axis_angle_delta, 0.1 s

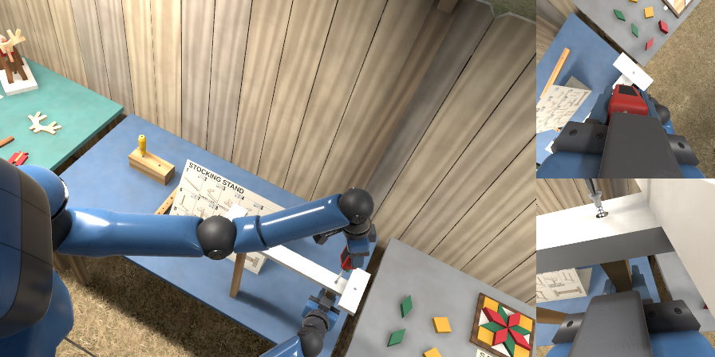R 768 8 318, 69 59 -42, 65 -76 0, 23. L 763 -2 591, 28 -10 -96, -34 -94 0, 46. Base. Camera 208 -369 1544, 35 53 -77, 91 -38 15

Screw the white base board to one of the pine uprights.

right position: 0.1 0.0 0.0; rotation: -0.02 0.83 0.56 0.2; gripper: 0.0
left position: 0.2 0.0 -1.2; rotation: 0.20 0.91 -0.36 0.5; gripper: 3.6
base: 0.0 0.0 0.0
